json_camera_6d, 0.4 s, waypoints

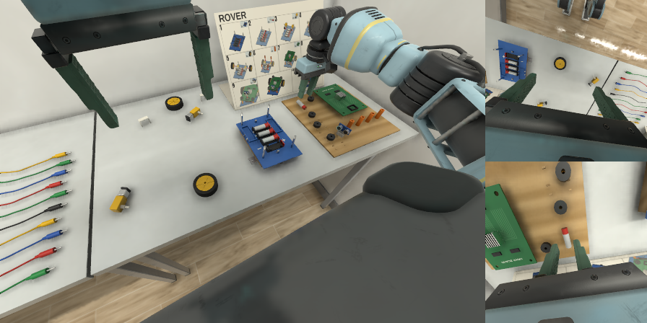R 227 -249 658, 0 59 81, -90 35 -26, 29. L -102 -76 228, 0 59 81, -89 37 -27, 110. Base. Camera 1198, 0 -59 -81
{"right": {"position": [0.227, -0.249, 0.658], "rotation": [0.437, 0.726, -0.531, -0.899, 0.353, -0.258], "gripper": 0.029}, "left": {"position": [-0.102, -0.076, 0.228], "rotation": [0.464, 0.715, -0.523, -0.886, 0.374, -0.274], "gripper": 0.110}, "base": [0.000, 0.000, 0.000]}

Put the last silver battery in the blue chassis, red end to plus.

{"right": {"position": [0.226, -0.222, 0.691], "rotation": [0.445, 0.723, -0.529, -0.896, 0.359, -0.262], "gripper": 0.029}, "left": {"position": [-0.102, -0.076, 0.228], "rotation": [0.464, 0.715, -0.523, -0.886, 0.374, -0.274], "gripper": 0.110}, "base": [0.000, 0.000, 0.000]}
